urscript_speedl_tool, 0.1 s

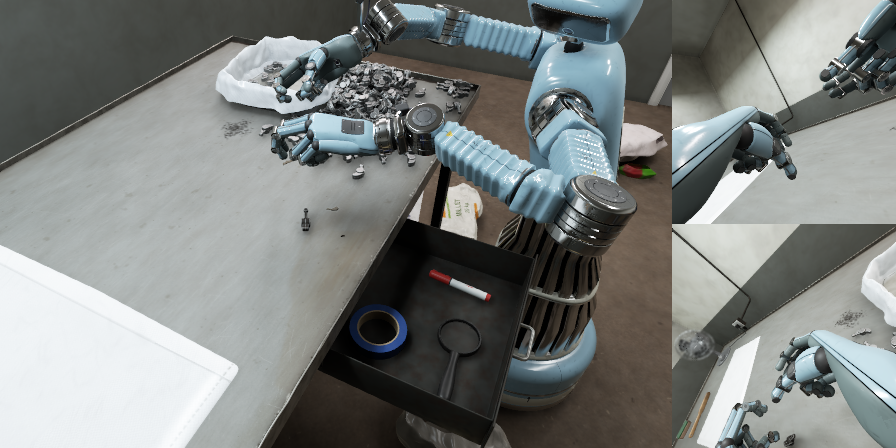R -80 419 862, -19 20 -96, -88 39 26, 36, tips 16 62 127, 26 115 127, 6 116 127, -9 63 71, -20 61 63. L -74 494 740, -47 86 21, 88 47 7, 38, tips 16 -62 127, 25 -116 127, 7 -117 127, -9 -63 72, -20 -61 63. Camera 776, 0 67 74, 100 1 0

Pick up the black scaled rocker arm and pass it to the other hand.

speedl(in_tool([0.000, 0.000, 0.000, 0.00, 0.00, 0.00]), a=5) # right
rq_move(169) # right
set_thumb([0.000, 0.000, 0.000]) # right
set_index([0.000, 0.000, 0.000]) # right
set_middle([0.000, 0.000, 0.000]) # right
set_ring([0.000, 0.000, 0.000]) # right
set_little([0.000, 0.000, 0.000]) # right
speedl(in_tool([-0.078, 0.042, 0.047, -0.71, -0.12, -0.14]), a=5) # left
rq_move(165) # left
set_thumb([0.000, 0.000, 0.000]) # left
set_index([0.000, 0.000, 0.000]) # left
set_middle([0.000, 0.000, 0.000]) # left
set_ring([0.000, 0.000, 0.000]) # left
set_little([0.000, 0.000, 0.000]) # left
